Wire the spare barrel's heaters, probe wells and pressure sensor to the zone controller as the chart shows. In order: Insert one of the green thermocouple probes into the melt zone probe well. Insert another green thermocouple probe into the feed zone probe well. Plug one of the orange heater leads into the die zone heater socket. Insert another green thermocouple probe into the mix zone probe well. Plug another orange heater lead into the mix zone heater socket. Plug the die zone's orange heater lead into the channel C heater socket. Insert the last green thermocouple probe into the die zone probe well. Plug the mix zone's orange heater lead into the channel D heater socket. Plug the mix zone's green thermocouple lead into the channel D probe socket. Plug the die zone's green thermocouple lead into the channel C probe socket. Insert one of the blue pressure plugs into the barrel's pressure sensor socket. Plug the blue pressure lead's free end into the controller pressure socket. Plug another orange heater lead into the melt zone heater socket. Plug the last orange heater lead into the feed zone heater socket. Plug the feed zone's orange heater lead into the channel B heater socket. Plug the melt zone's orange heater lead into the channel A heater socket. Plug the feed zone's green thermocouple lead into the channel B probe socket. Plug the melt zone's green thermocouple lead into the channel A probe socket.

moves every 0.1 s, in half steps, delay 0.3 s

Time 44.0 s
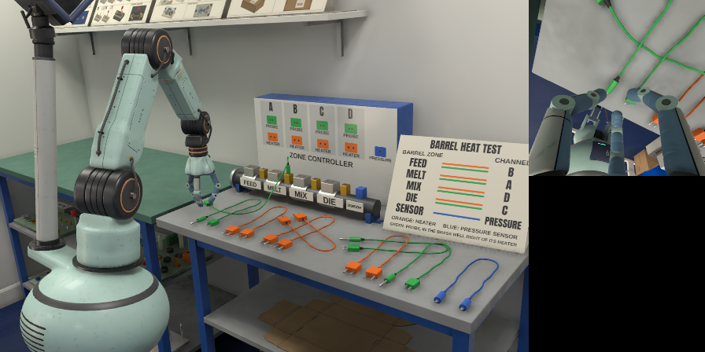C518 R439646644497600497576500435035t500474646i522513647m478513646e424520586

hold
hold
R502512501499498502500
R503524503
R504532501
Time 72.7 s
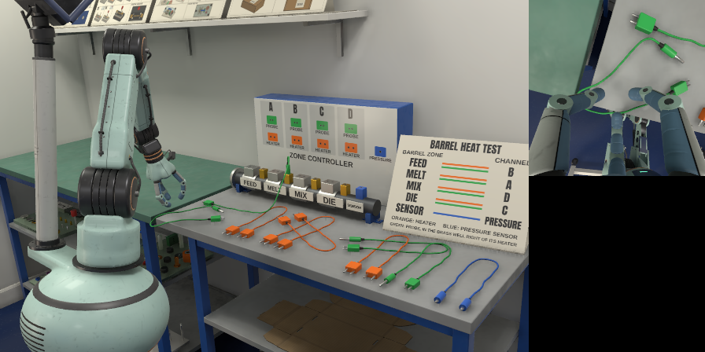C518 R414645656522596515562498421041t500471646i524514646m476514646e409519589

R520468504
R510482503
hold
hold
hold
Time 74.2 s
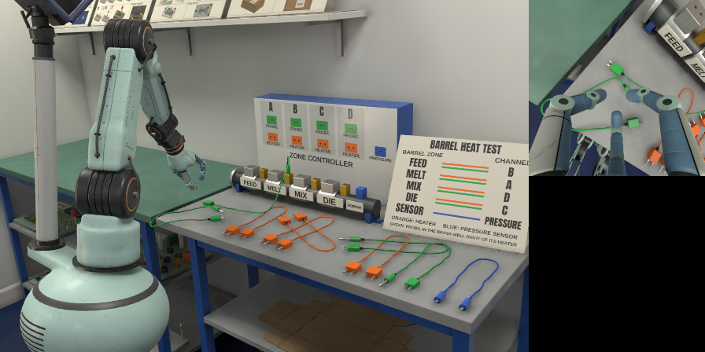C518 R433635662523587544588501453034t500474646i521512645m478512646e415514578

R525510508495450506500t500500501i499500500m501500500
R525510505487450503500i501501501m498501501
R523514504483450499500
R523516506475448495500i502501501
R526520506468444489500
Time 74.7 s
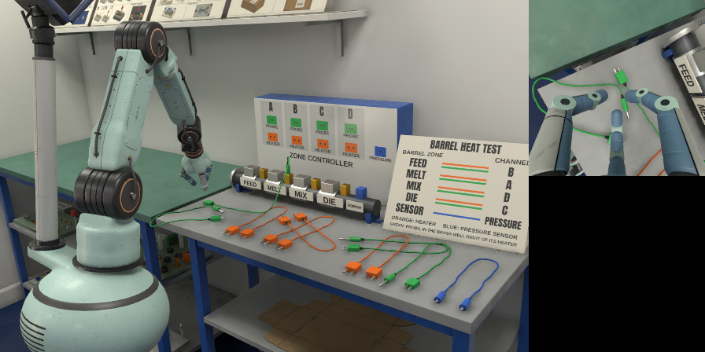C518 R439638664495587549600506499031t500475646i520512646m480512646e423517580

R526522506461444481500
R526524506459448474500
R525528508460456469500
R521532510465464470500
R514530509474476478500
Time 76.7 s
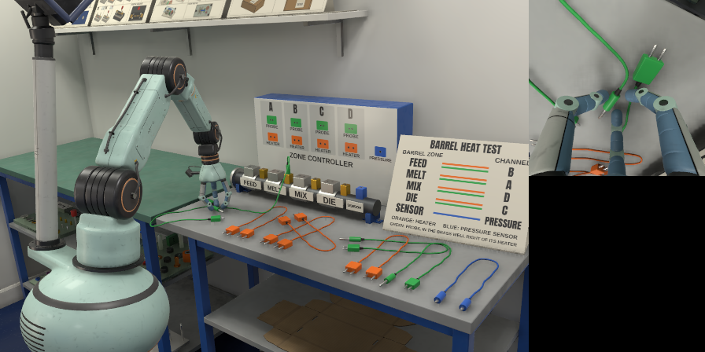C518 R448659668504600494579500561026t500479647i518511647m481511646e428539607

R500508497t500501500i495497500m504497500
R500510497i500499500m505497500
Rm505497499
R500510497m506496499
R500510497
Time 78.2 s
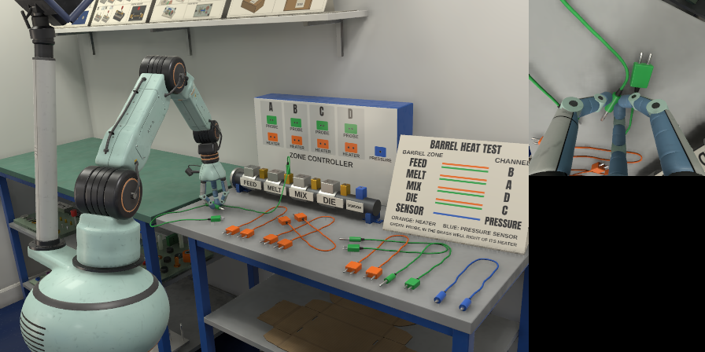C518 R448657667504600494579500561006t500485646i508506644m498507644e428538606

hold
R500510500
R500520500t500521488i480487484m520484482
R500526500t500507497i493495496m507494495
R499522502t500499500i501500500m499500500
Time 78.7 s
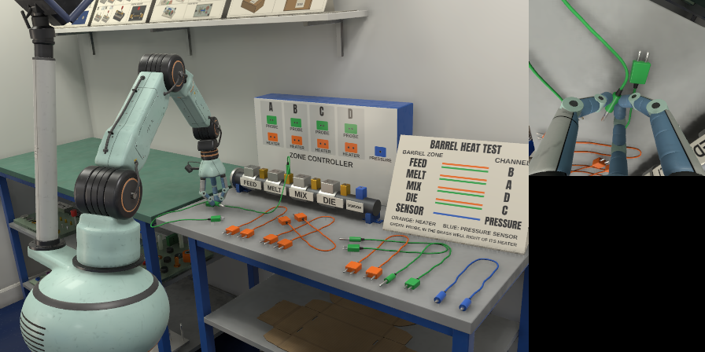C518 R448655667504600494579500561006t500485646i508506644m498507644e427537605

R500512500t500497500i503502500m497502500
Rt500496500i504502500m496502500
Rt500490500i509504501m483507501
R500502500t500488500i511504502m480507502
R500500500t500488500m485504501
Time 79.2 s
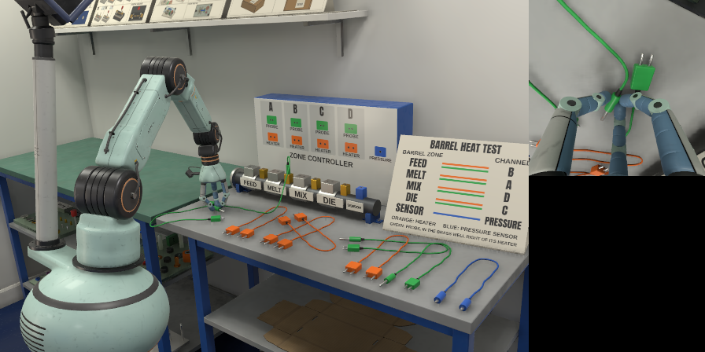C518 R448660667504600494579500561012t500481646i511508644m495509644e428540607

Rm494500501
R500498500t500500501i504502502
Rm501499501
Rt500504500i502501501
R500498500t500501500i500499500m501499500
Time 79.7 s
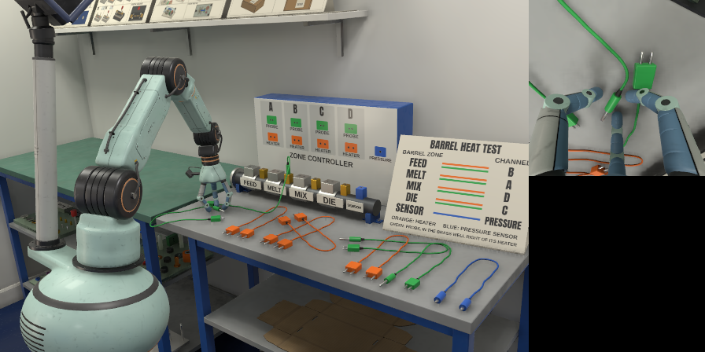C518 R448659667504600494579500561038t500468646i520512646m477513646e428540607

Rt500508497i491495496m510494496
R500494500t500513495i484491492m517490492
R499478502t500514495i484491492m517491492
R499462502t500496503i509505504m492505504
R499458502m486508506
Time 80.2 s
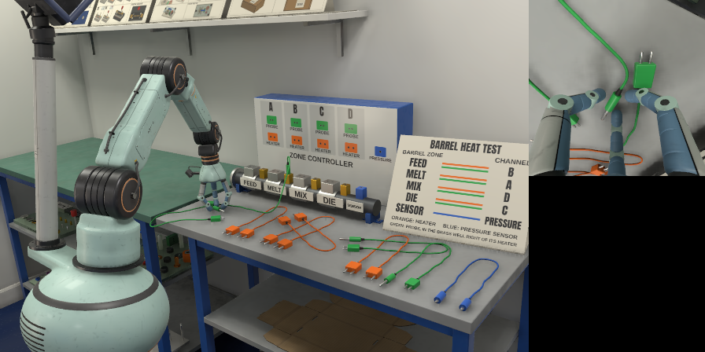C518 R448659667504600494579500561019t500478644i513508643m486508643e428539607

R500466500
R500480500
hold
hold
hold
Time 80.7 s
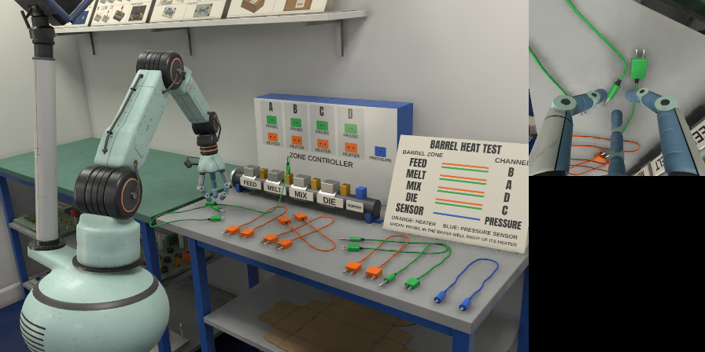C518 R448650668504600495579500561033t500475647i521512646m479512646e427535604

R500514500
R503526500500496500500
R503534500
R503536500498496499500
R501530498
R500520500t500506500i496498500m504498500
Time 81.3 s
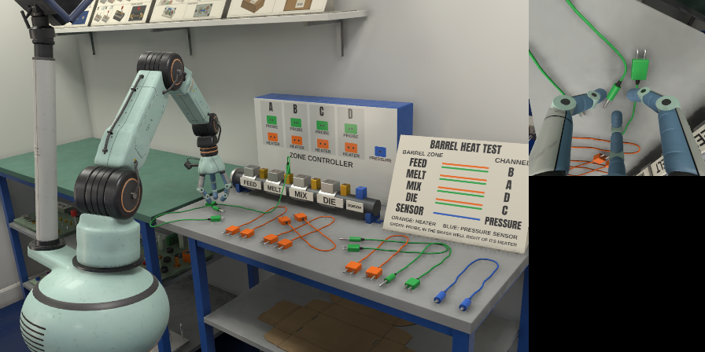C518 R448654668504600494578500562035t500474647i522513647m478512646e427537605

R500510500
R500506500t500506500i495497500
Rt500506499i496498500m504498500
R501506498t500506499i496498500m504498500
Rt500505500i496498500m504498500
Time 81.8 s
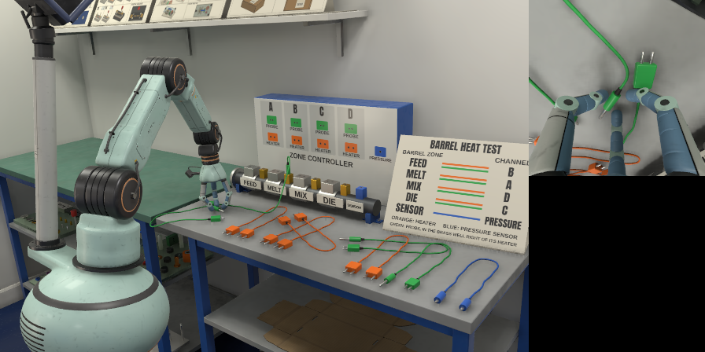C518 R448659668505600494577500563027t500480647i519511646m481511646e428540607

R500508497t500500499i501500500m500499500
R500510497t500506497i493496497m507495496
Rt500512494i485491492m515490491
R501510498t500517491i480488488m520487487
Ri483488489m514490491
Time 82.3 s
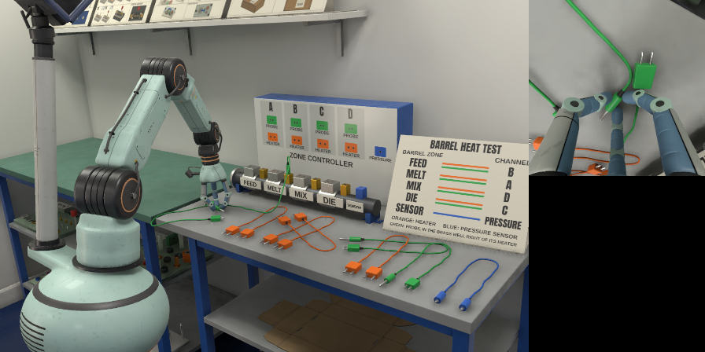C518 R448659668505600494577500563019t500484646i515509646m484510647e428540607

Ri486487490m508491494
Rt500515492i488486490
R503506500i488485490m506490495
R503502500
R501494498
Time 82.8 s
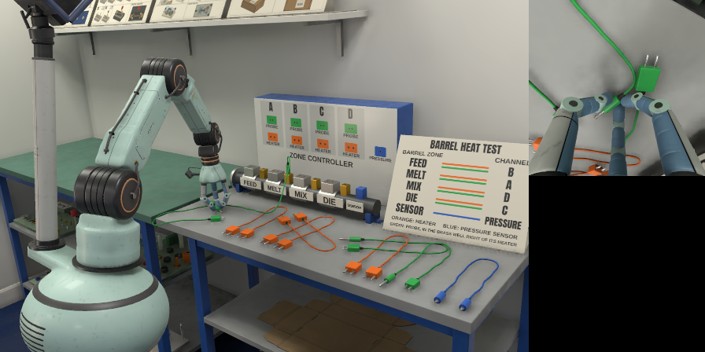C518 R448660667505600494577500563010t500485645i510509644m493507643e428540607

R500484500t500516492i489484490m505490495
R500476500t500513494i495487495m498494500
R500478500
R500486500t500515493i495488495
Ri495488494
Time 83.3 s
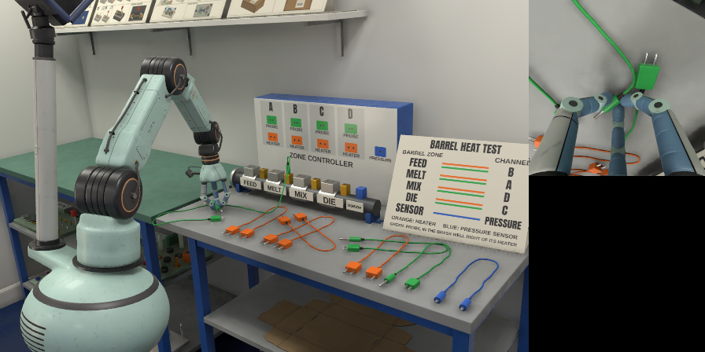C518 R448658667505600494577500563010t500485646i510508644m493507643e428539607

hold
Rt500515491i495487494m498494499
R500498500t500514493i496488495m497494500
R503484500506502499500
R508466499515508497500t501513494i497489496m496494500
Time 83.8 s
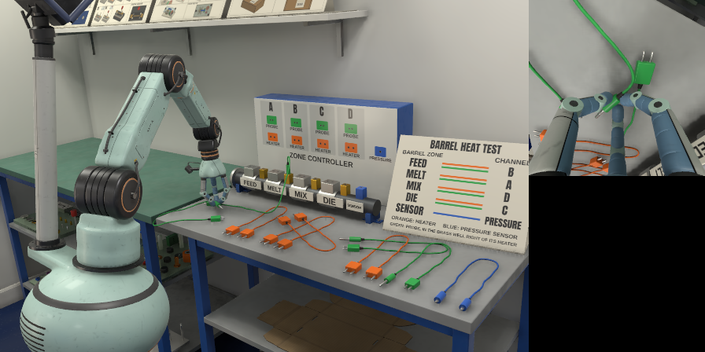C518 R448655667505600494577500563010t500484646i511507644m492507644e427538606

R518444500532518496500t501513493i497490496
R526430503548526496500t501514493m497495500
R530428507558532496500
R535434511562536497500
R537442515565538497500i497491497
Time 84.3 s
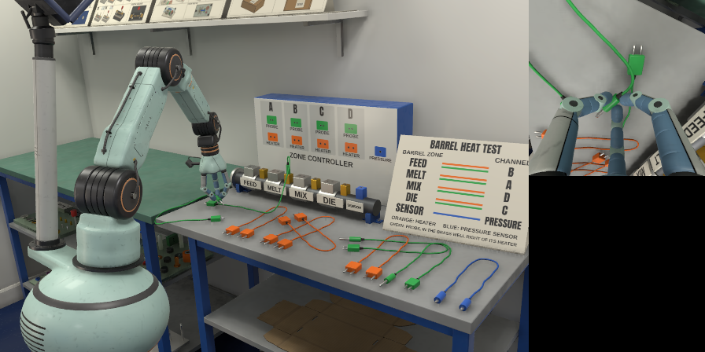C518 R450648668507600506581491557011t500484646i511507644m490506644e427531599

R541448519565538497500t501515492i496490496m500494499
R542454525565536500500t501517491i494489495m501493498
R544460529565534500500t501518490i493487493m503492496
R547464531564532499500t501517491
R553468536565532497500t501515492
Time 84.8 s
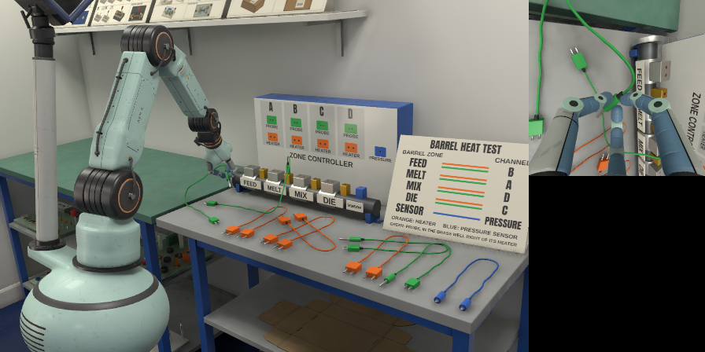C518 R462629674523577559594466509012t500485646i511507645m489506645e425517580

R559476544566530496500t501515492m502492498
R564486551565526494500
R564502554552520494500
R557516550539514494500
R540520536524508494500
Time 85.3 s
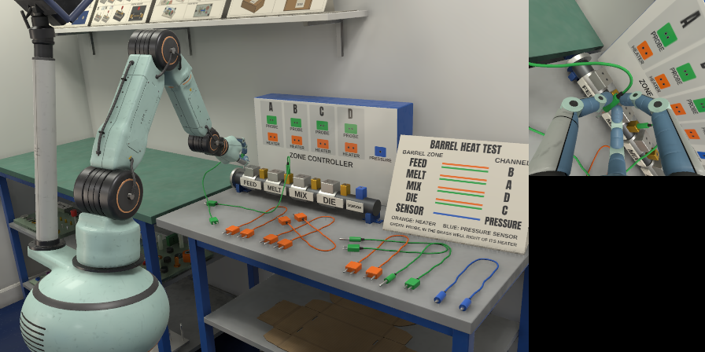C518 R477619684545533583589474462011t500485646i511507644m489506645e431526591

R523518522511504496500
R509512511t501514493i496490496m499493499
R502506504t501511494i498492497m498495499
Rt501512494
Rt501514493
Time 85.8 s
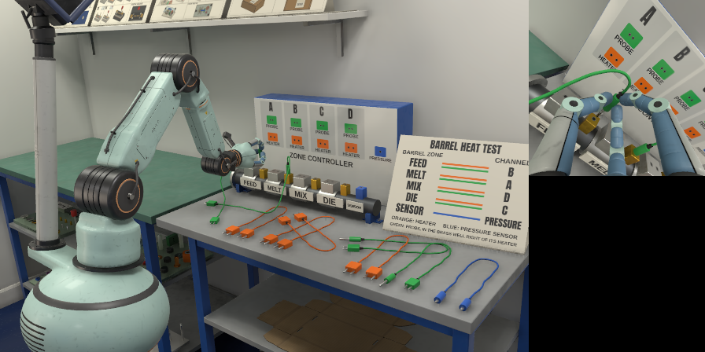C518 R488621693554510584584482448011t500485646i511507644m490506645e437539602

Rt501514493
hold
hold
hold
hold
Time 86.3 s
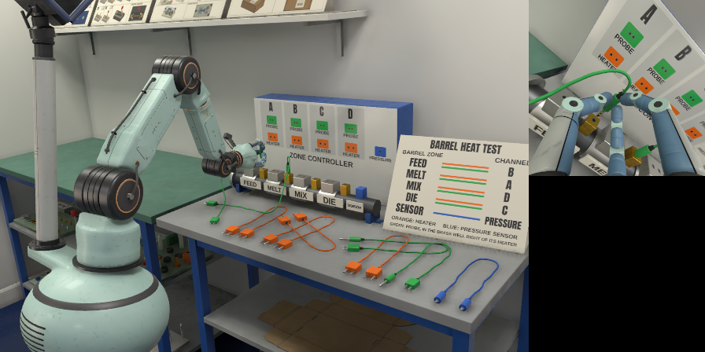C518 R488621694554510584584481448012t500485646i511507644m489506645e437539602

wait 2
R502502501500502503500
R503506500499502507500
R503510500499502507500
R503512500498502506500
R502514501
R500514500
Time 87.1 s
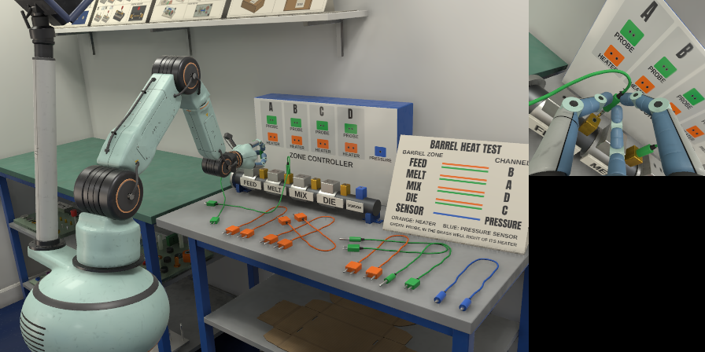C518 R489622694554512583584484448012t500485646i511507644m489507645e437539602

R500512500
R500510500
hold
hold
hold
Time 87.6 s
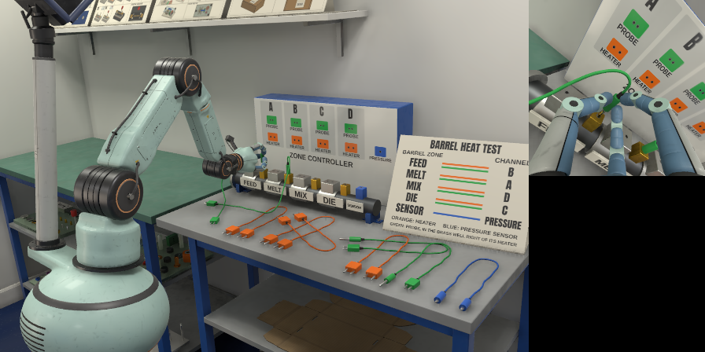C518 R489625694555513583584485447012t500485646i511507644m489507645e438541603

R500506500t501518490i491487493m506490495
R500514500t501522486i486484488m511487491
R500520500t501523486m511487491
R500528500t501526484i482482485m515485488
R502530501t501528482i479480482m517483486
R500532500t501530479i476478478m519481483
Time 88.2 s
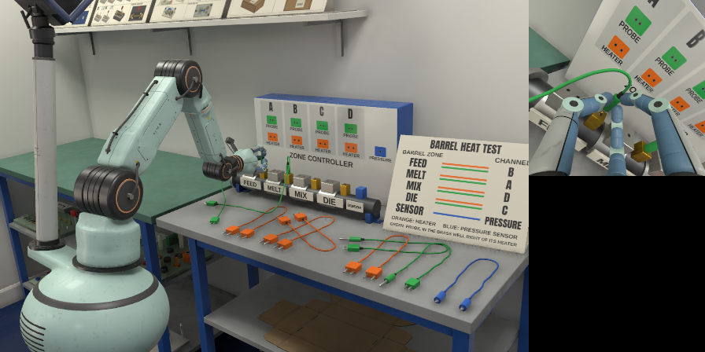C518 R489627694555513583584485447011t500486645i511507644m490507644e438543604

R500534500t501529481i475478478m517481484
R500526500t501527482
R501520498t501527482m513480485
R501518498t500525485i471483477m522483478
R501510498
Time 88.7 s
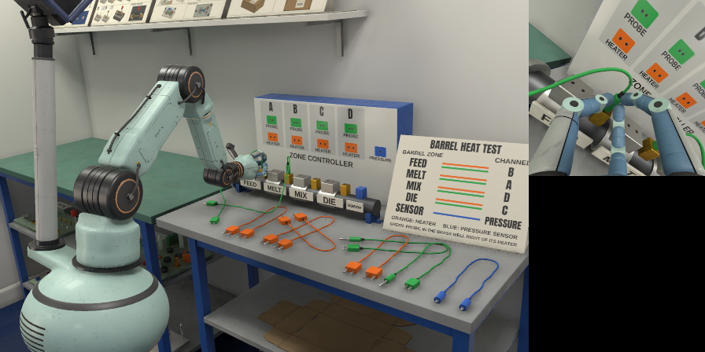C518 R489632694555512583583485447008t500487645i512507644m495508644e439546607

R501504498
R501504498t500525484m517481481
Rm516481482
hold
hold
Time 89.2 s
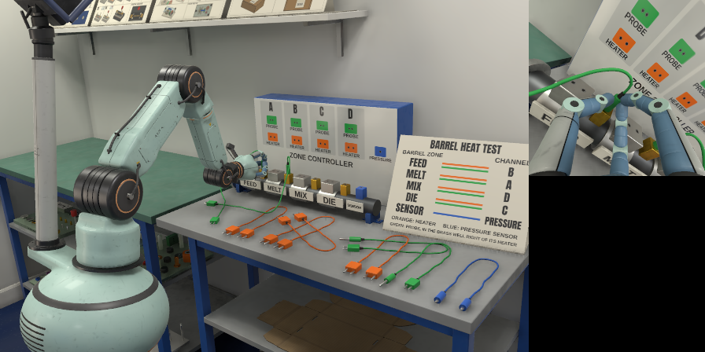C518 R489632694555513583584485447008t500487645i511508644m499509642e439546606

R501502498
R501500498i473482477m515480483
hold
R501502498t500520488i479486484m514488487
Rt500507497i492495496m504495497
Rt500499500i501500500m499501500
Rt500497500i502501500m497502500
R500502500t500496499i504502499m495503500
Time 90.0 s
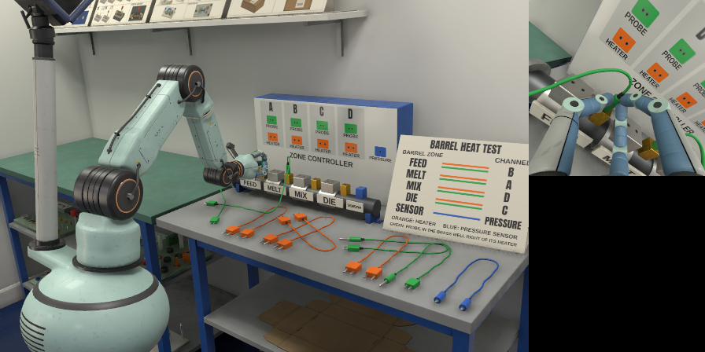C518 R489632694555513583584485447008t500487645i510508644m499509642e439545606

Rt500491500i509504500m487504503
Rt500491501i511504502m483506505
Rt500494501i507502502m478505506
Rm477507506
Rm476507506
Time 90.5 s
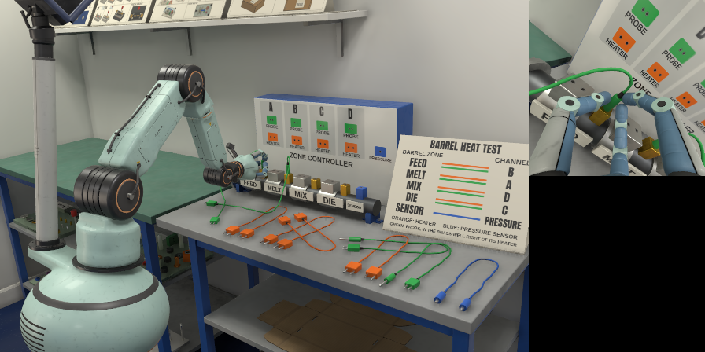C518 R489632694555513583584485447017t500480645i515511644m496510641e439545606

Rm474507505
Rm474508505
hold
Rm480510504
R504506493m480511504
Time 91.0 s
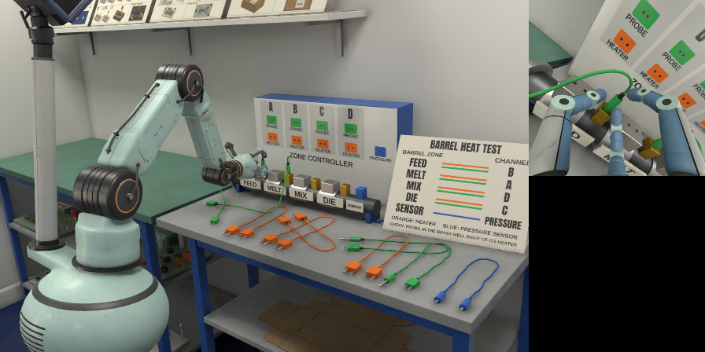C518 R488631694555514583584485447032t500474646i522513646m481509645e439545606

R497506482m480512504
R484502460
R472498443499500502500m482511503
R469488427493502505500m493507501
R474486416484506507500m504501498
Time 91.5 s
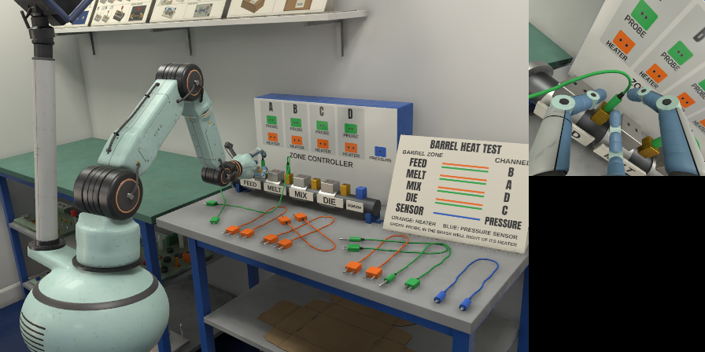C518 R487632691555514583583485447040t500474646i522513646m470513648e438543605

R493488411472514515500t500504499i495497498m516493496
R516490412463520526500t500497500i503502500m513494498
R531490419461522535500m509496499
R538492427464524540500t500494501i506504501m502499500
R543494437470524545500
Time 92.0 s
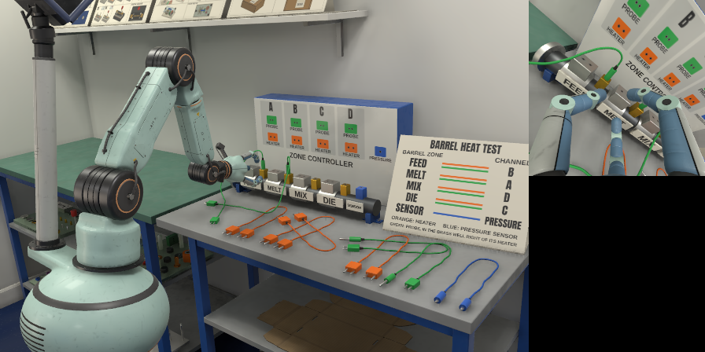C518 R482629670558531575581484444039t500476646i520511646m470517647e433527591

R542496444476522548500t500497500i503502500m498501500
R533496460485514540500t500498500
R522498477494508529500
R518500481496506523500
R520502480495508522500
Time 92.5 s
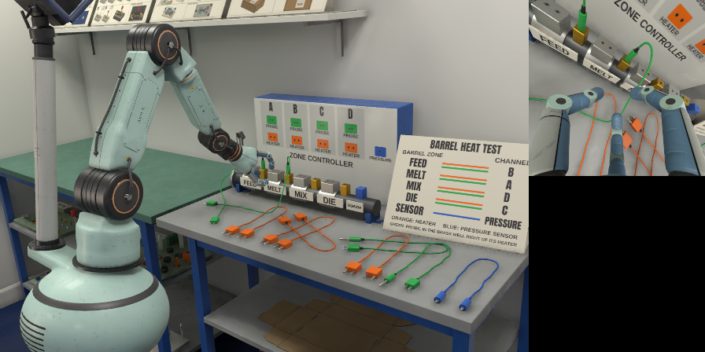C518 R492629653553567552573495432045t500470647i526515646m474515647e430517577

R519504477495508522500t500499500i501500500m499500500
R529506472499508533500
R542506462504510548500t500499500
R553510456512508560500
R557516451516508565500
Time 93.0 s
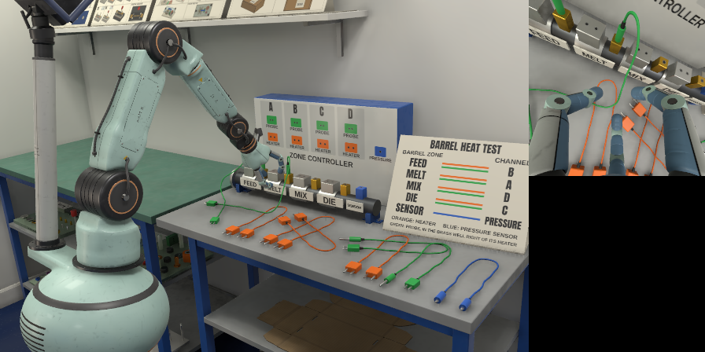C518 R497630646537582544566510426048t500468647i528516646m472516647e433516573

R561524452526506566500
R563536453534502565500
R559550458535500555500
R551566464529500543500
R531562479520502529500
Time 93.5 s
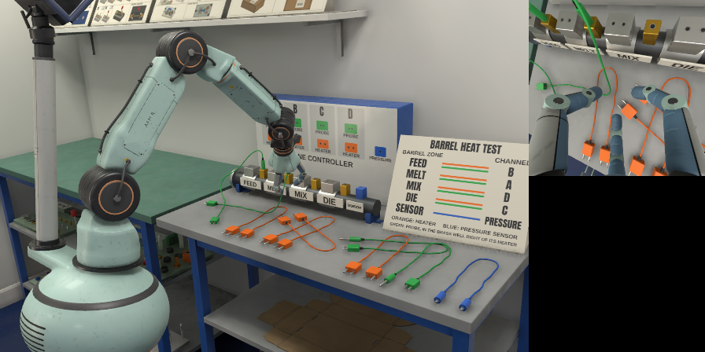C518 R510634634493582557543554428049t500467647i528516646m471516647e457530570

R515548492508502515500
R504528498502500504500
hold
hold
R499502502
